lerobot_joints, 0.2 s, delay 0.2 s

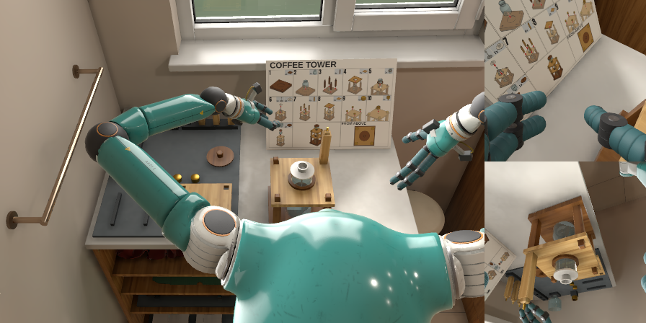R joints 61 86 -21 131 -61 76 79, 328 -171 1134, 14 53 -84, -97 24 0, 126, tips 0 -75 146, 12 74 147, -12 74 147. L joints 89 79 -82 108 -75 30 -98, 544 159 1045, 47 -60 -65, -78 -63 2, 32, tips 0 25 145, 12 -24 147, -12 -24 146. Torso joints 484. Base. Camera -471 95 1971, 67 10 -74, 11 -99 -4
{"right_j1.pos": 61.2, "right_j2.pos": 86.4, "right_j3.pos": -21.4, "right_j4.pos": 130.7, "right_j5.pos": -60.9, "right_j6.pos": 76.0, "right_j7.pos": 78.7, "right_grip.pos": 100, "right_thumb_x.pos": 0.0, "right_thumb_y.pos": -74.9, "right_thumb_z.pos": 145.6, "right_index_x.pos": 11.5, "right_index_y.pos": 73.7, "right_index_z.pos": 146.7, "right_middle_x.pos": -11.5, "right_middle_y.pos": 73.7, "right_middle_z.pos": 146.7, "left_j1.pos": 88.9, "left_j2.pos": 78.9, "left_j3.pos": -82.4, "left_j4.pos": 108.1, "left_j5.pos": -75.0, "left_j6.pos": 29.6, "left_j7.pos": -97.7, "left_grip.pos": 25, "left_thumb_x.pos": 0.0, "left_thumb_y.pos": 24.8, "left_thumb_z.pos": 145.3, "left_index_x.pos": 11.5, "left_index_y.pos": -23.9, "left_index_z.pos": 146.7, "left_middle_x.pos": -11.5, "left_middle_y.pos": -23.9, "left_middle_z.pos": 146.4, "t1.pos": 484.4, "forward.pos": 0.0, "left.pos": 0.0, "turn_left.pos": 0.0}

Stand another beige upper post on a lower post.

{"right_j1.pos": 61.3, "right_j2.pos": 86.4, "right_j3.pos": -21.3, "right_j4.pos": 130.7, "right_j5.pos": -60.9, "right_j6.pos": 76.0, "right_j7.pos": 78.7, "right_grip.pos": 100, "right_thumb_x.pos": 0.0, "right_thumb_y.pos": -74.9, "right_thumb_z.pos": 145.6, "right_index_x.pos": 11.5, "right_index_y.pos": 73.6, "right_index_z.pos": 146.8, "right_middle_x.pos": -11.5, "right_middle_y.pos": 73.6, "right_middle_z.pos": 146.8, "left_j1.pos": 89.8, "left_j2.pos": 79.5, "left_j3.pos": -89.7, "left_j4.pos": 101.4, "left_j5.pos": -88.1, "left_j6.pos": 24.5, "left_j7.pos": -80.4, "left_grip.pos": 25, "left_thumb_x.pos": 0.0, "left_thumb_y.pos": 25.4, "left_thumb_z.pos": 145.2, "left_index_x.pos": 11.5, "left_index_y.pos": -23.7, "left_index_z.pos": 146.8, "left_middle_x.pos": -11.5, "left_middle_y.pos": -23.8, "left_middle_z.pos": 146.4, "t1.pos": 484.1, "forward.pos": 0.0, "left.pos": 0.1, "turn_left.pos": 0.0}
